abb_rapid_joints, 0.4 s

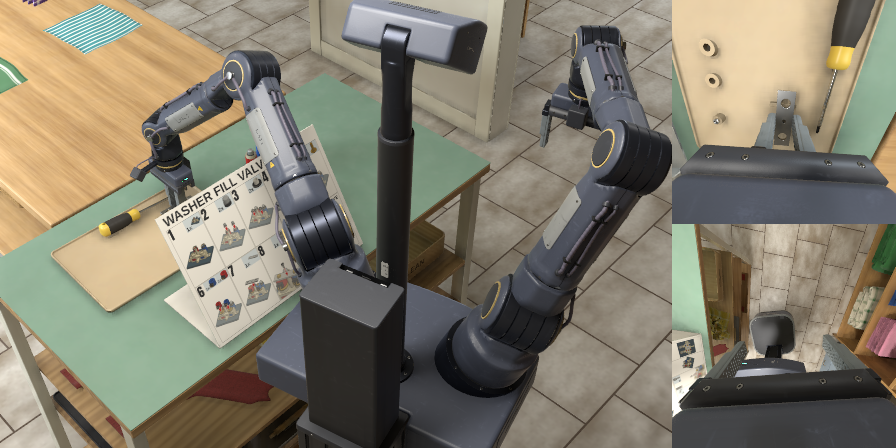R joints -14 14 11 86 -21 89 27, 418 -152 364, 0 0 -100, 0 -100 0, 110. L joints 46 42 -46 80 32 51 69, 194 683 39, 0 0 -100, 27 96 0, 23. Torso joints 585. Base. Camera -909 -441 1383, 62 39 -68, 51 -86 -2
T_ROB_R: MoveAbsJ [-14.2,13.9,11.0,85.9,-20.7,89.4,27.0], vmax, fine, tool0;
T_ROB_R: g_MoveTo 110.0;
T_ROB_L: MoveAbsJ [46.2,41.6,-45.8,79.7,32.1,51.4,69.0], vmax, fine, tool0;
T_ROB_L: g_MoveTo 23.4;
Set_torso [585.2];
Set_base [0.0,0.0,0.0];

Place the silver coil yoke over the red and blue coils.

T_ROB_R: MoveAbsJ [-14.2,13.9,11.1,85.8,-20.7,89.5,27.0], vmax, fine, tool0;
T_ROB_L: MoveAbsJ [33.5,39.7,-51.5,80.2,30.0,54.9,83.8], vmax, fine, tool0;
T_ROB_L: g_MoveTo 0.0;
Set_base [0.0,0.1,0.0];
